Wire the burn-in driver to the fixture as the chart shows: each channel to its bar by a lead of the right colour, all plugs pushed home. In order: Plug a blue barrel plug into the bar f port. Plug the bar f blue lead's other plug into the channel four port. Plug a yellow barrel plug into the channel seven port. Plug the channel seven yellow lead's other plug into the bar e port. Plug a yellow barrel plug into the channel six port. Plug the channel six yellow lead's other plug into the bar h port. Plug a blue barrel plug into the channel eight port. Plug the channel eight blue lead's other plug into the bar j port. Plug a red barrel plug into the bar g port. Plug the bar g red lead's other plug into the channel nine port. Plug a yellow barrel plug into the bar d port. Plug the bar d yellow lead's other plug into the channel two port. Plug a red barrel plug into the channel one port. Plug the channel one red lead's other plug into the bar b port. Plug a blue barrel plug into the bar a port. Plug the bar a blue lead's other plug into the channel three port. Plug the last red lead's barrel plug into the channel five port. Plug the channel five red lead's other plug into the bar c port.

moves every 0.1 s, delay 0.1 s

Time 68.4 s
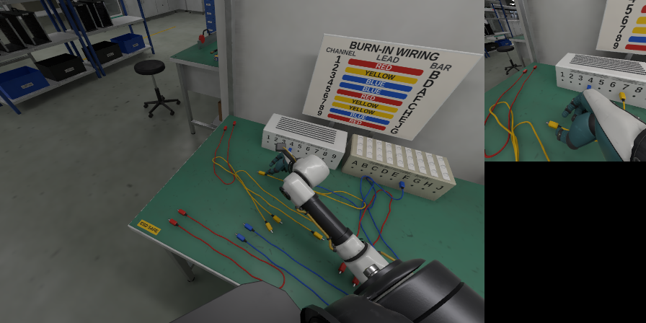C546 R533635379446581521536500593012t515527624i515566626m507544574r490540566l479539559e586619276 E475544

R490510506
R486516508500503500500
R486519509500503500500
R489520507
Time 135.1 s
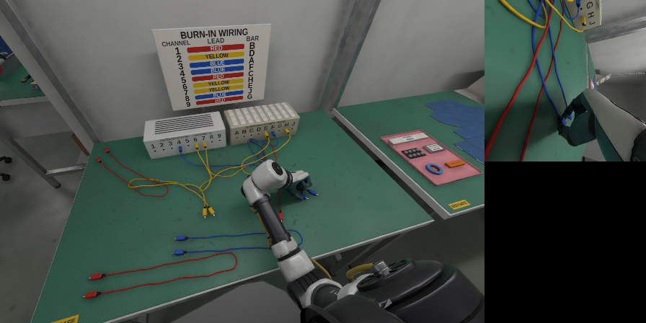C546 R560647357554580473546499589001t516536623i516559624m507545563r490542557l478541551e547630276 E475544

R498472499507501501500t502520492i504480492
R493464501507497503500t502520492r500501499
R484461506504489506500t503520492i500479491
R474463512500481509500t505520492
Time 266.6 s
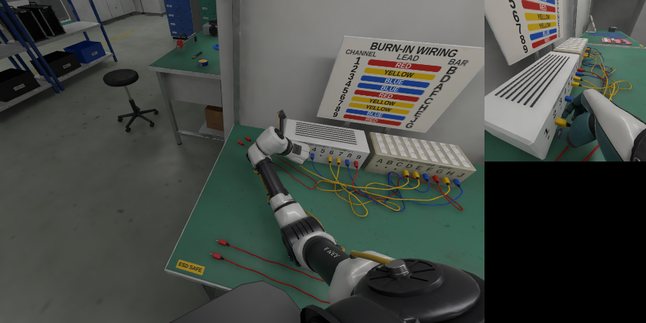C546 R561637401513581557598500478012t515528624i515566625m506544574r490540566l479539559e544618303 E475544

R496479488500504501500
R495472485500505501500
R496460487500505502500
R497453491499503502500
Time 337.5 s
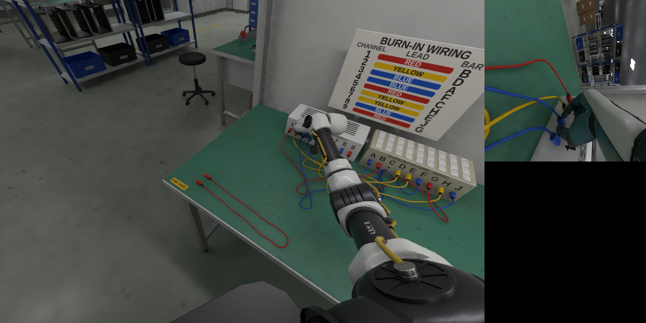C546 R575638431533580550417500555005t516533624i516562625m507545562r490543556l478542551e572599316 E475544

hold
R497492496498499500500t499495500i499504500m500499502r500499502l500499501
R494485492497496499500i498507500m500499507r500498503l500499503
R489478487496492498500i498505501m499498507r500497505l501498506
R482476482495488497500t500498501i500501501m499499507r500499506l501499504
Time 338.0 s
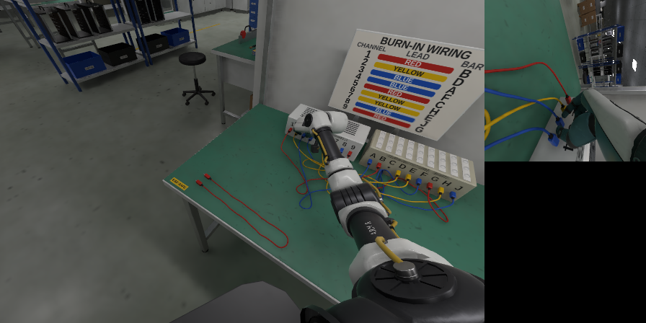C546 R574635430532581549415502552012t515529624i515567625m507544567r490542558l478541553e574599315 E475544

R471477476494484496500t500499501m500499504r500500504
R462480473493480495500i500498500m500500502r500501503l501499503
R455486472493478496500m500500502r500500502
R450490473494477497500r500500502l500499503
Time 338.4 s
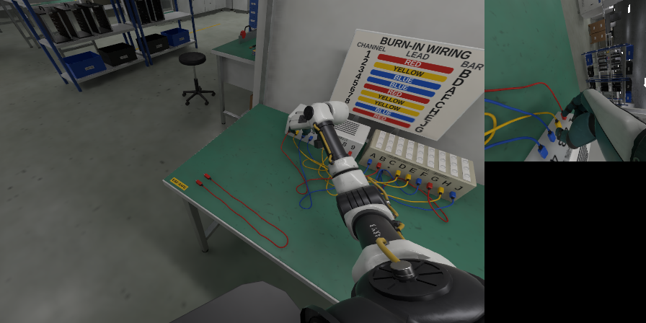C546 R562627421526583549406511531012t515527625i515567626m507542572r490541564l479540557e575600314 E475544

R449493473495478499500m500501502
R448495474496478500500r500499501
R447496474497478501500
R446497474498479501500
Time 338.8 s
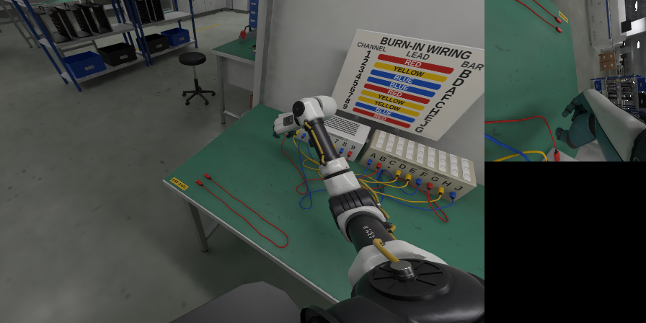C546 R539625409511586551401514498013t515527625i515567626m507543574r490540566l478539559e569603314 E475544

R447498473499479502500
R448499473499480503500
R448500473500480503500
R449501473500480504500
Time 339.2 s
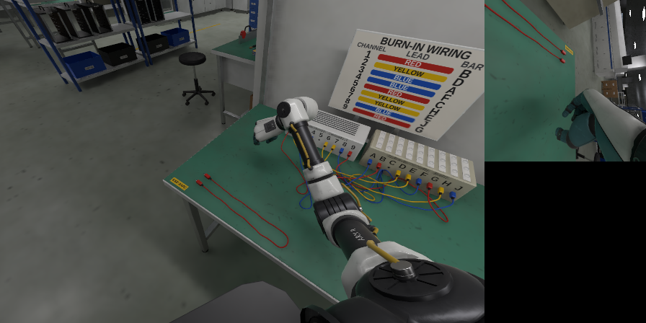C546 R519626399494586550405511471013t515527625i515567626m507543574r490540566l478539559e560608313 E475544

R448501472501480505500
R448502471501481505500
R448502470501481505500
R449504471501481506500
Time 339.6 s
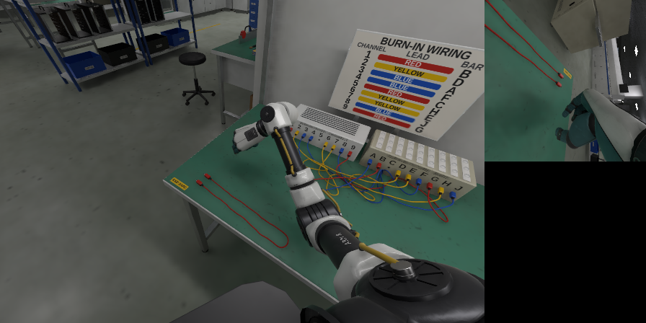C546 R500627389478585548414506450013t515527625i515567626m507543574r490540566l478539559e548612310 E475544

R452505472502482506500
R454507473502483506500
R461510477502486505500
R471513484502490504500
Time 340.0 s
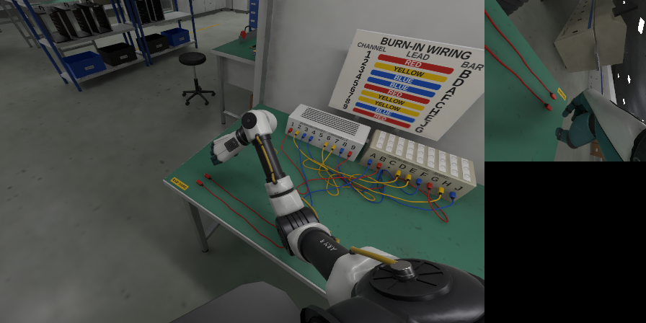C546 R481629379460581543428502431013t515527625i515567626m507543574r490540566l478539559e537615306 E475544

R483515491501494502500
R493512496500498501500
R498507498
hold
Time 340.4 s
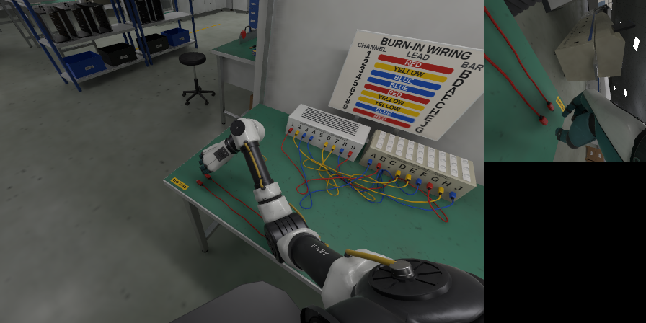C546 R475635376455580541433500426013t515527625i515567626m507543574r490540566l478539559e534616304 E475544

hold
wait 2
R498504501500499500500t500499500i500501500
R497511502500498500500
R496518503500497500500
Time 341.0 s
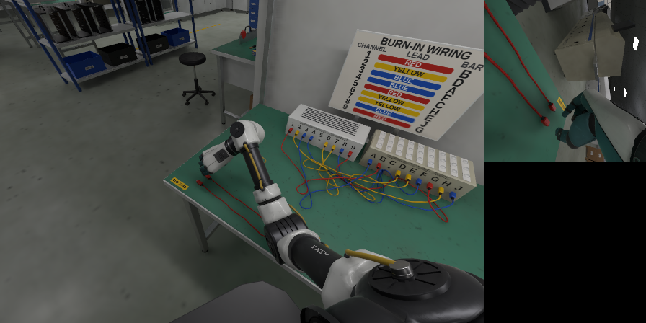C546 R475637376455580540433500425013t515527625i515567626m507543574r490540566l478539559e533616305 E475544

R497519502
R498518501500498500500
R498515500
R499510499
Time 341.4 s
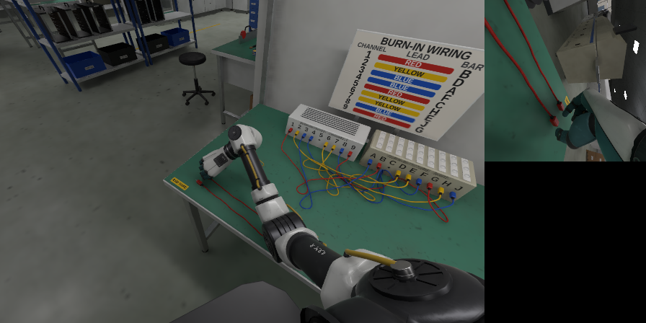C546 R474645377454580539436500423014t515526625i515567626m507543574r490540566l478539559e532616305 E475544

R499507499
hold
hold
hold
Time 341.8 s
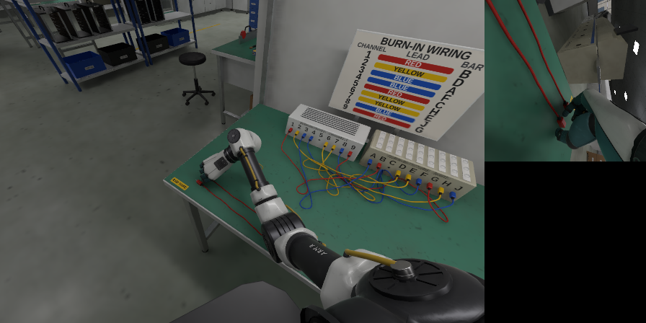C546 R474647377453580539436500423014t515526625i515567626m507543574r490540566l478539559e532616305 E475544

Rt500504499i500496499
Rt501508498i501492498m500500499r500500499l500500499
Rt500503499i500497499m499500500r500501500l501500500
Rt500505499i500495499m500500499r500500499l501500499
Rt500509498i501492498m500500497r500500497l501500497
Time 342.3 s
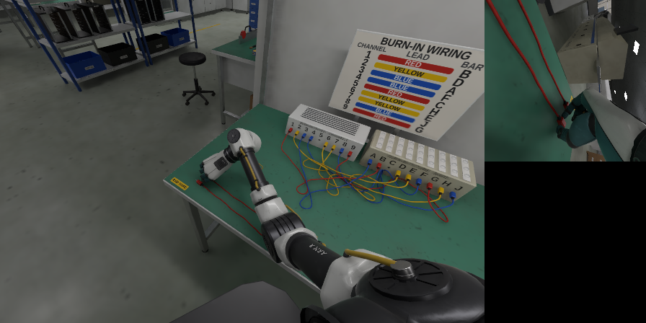C546 R474647377453580539436500423006t516532623i516562624m506543573r490540565l479539559e532616305 E475544

Rt501511497i502490497
Rt501507498i501493498m500500497r500500497
Rt500505499i500495499m500500497r500500497l501500498
Rt501507498i501492498m500500497l501501498
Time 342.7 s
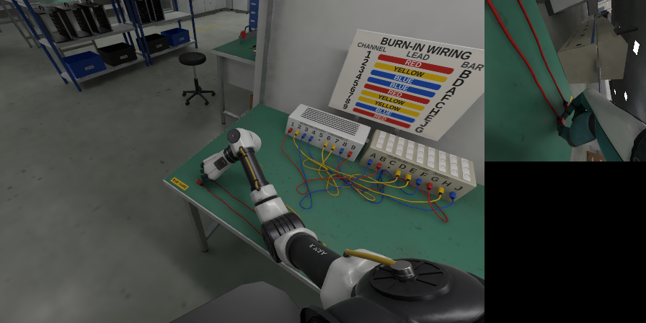C546 R474647377453580539436500423001t516535623i516559624m506543570r490540562l479539556e532616305 E475544

Rt501509497m500500497r500500497l500500498
Rt501510497i502490497m500500497r500500497l500500498
Rm500500497l500500498
Rm500500497r500501498l500501498
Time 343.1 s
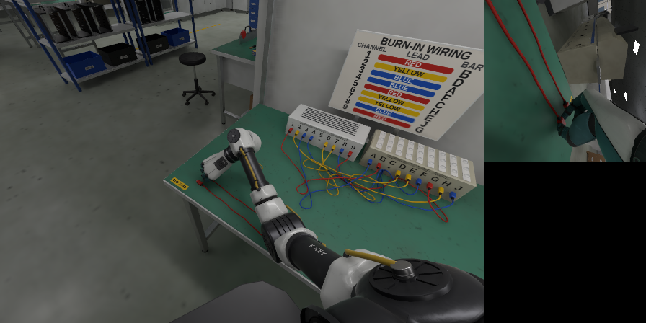C546 R474647377453580539436500423001t515535623i516559624m507544566r491540559l479539553e532616305 E475544

Rt501510497i501489496m500501498
Rm500501498r499501499l500501499
hold
hold
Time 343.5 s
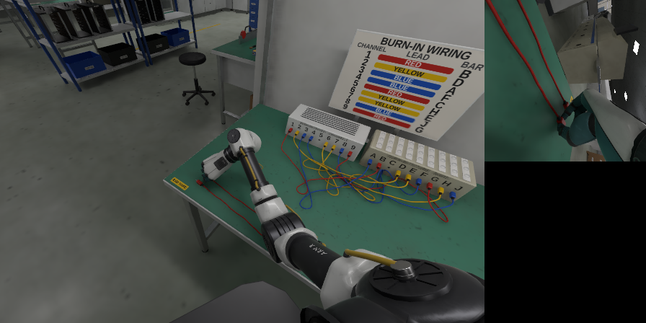C546 R474647377453580539436500423001t515535623i516558624m507545563r490541557l479541551e532616305 E475544

Rt501511497r500502499l500501499
R500497499t501513496i502487495
R500491499501501501500t502520493i503480492l500501500
R500483499501501502500t503521492i504479491
R503472499500503504500t503522492
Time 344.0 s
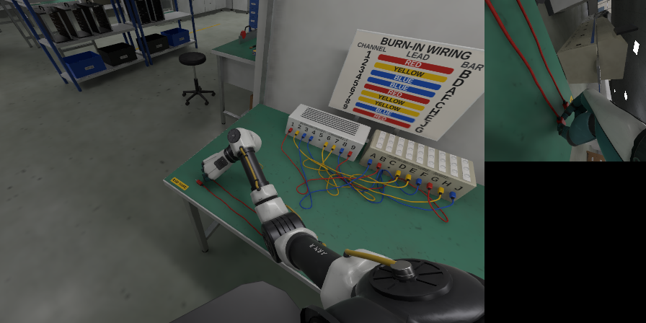C546 R474646377453579540435500424000t515536623i516558624m507545563r490543556l478542551e533616304 E475544

R508464500499506505500
R522462504498512504500t502521491
R535466508497517502500
R547473512496520500500
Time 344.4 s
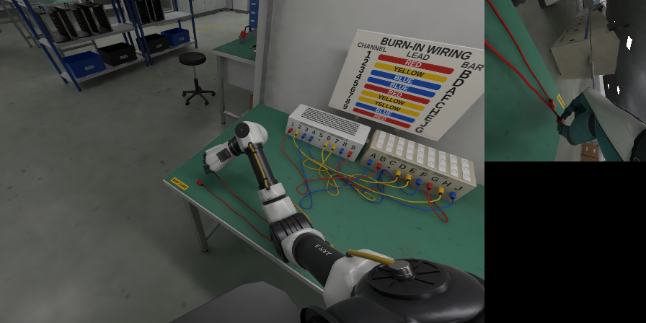C546 R480633379454577544427495432000t515537623i516558624m507545563r490543556l478542551e543617305 E475544

R551480514496520499500
R552487516496520497500
R552490516497520496500
R553492516498519496500
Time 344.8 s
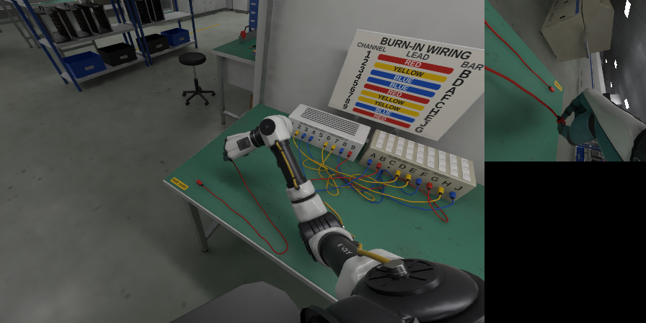C546 R500626385469581550411494454000t515537623i516558624m507545563r490543556l478542551e561614306 E475544

R555494516499519495500
R555495517499519495500
R555496517499519494500
R555497516499519495500
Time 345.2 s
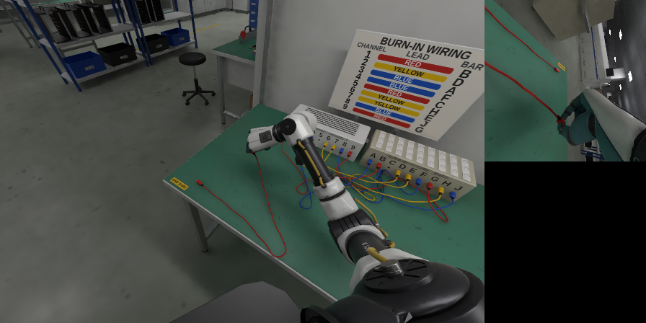C546 R522625393488584553402499479000t515537623i516558624m507545563r490543556l478542551e578608304 E475544

R554498516500519495500
R554499516500519495500
R555499516500519495500
R556501516501520496500
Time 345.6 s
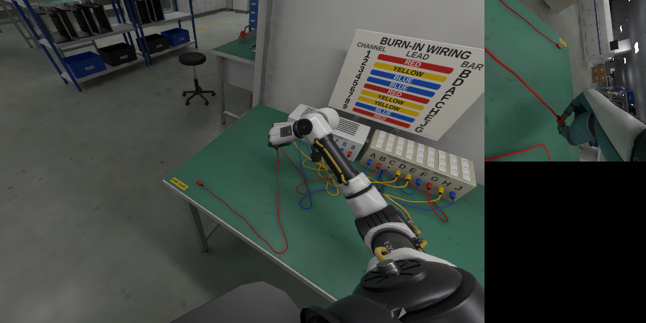C546 R544625400507584553400505505000t515537623i516558624m507545563r490543556l478542551e590601303 E475544

R555502516502519497500
R554505517503519498500
R553506518503519499500
R549510518504519501500
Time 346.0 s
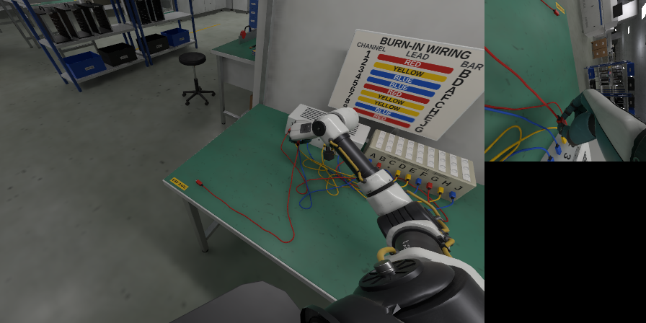C546 R567627407524583551405508531000t515537623i516558624m507545563r490543556l478542551e597595301 E475544

R544514519505518502500
R534518518506515503500
R523520516506512503500
R512518511504508502500
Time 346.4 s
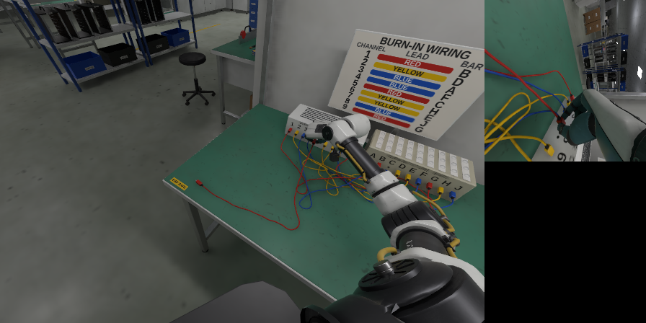C546 R584633415532581549414502552000t515537623i516558624m507545563r490543556l478542551e595597301 E475544

R505513507502504501500t504521492i504478491
R501506503501502500500
hold
hold
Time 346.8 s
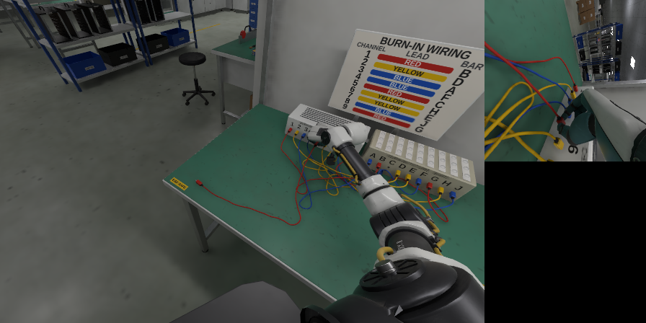C546 R586638418534580549418500557000t516536623i516558625m507545563r490543556l478542551e592599302 E475544

hold
hold
R501498501501499499500
R502497503501498499500
R503497504500498500500
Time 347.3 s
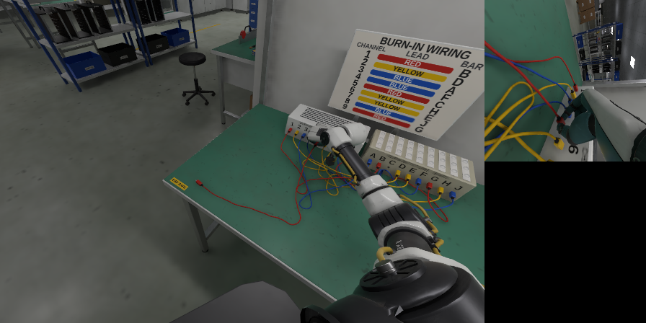C546 R587638418534579550417500556000t516536624i516558625m507545563r490543556l478542551e592599303 E475544

R502497503
R502497502
R501498501
R502498501
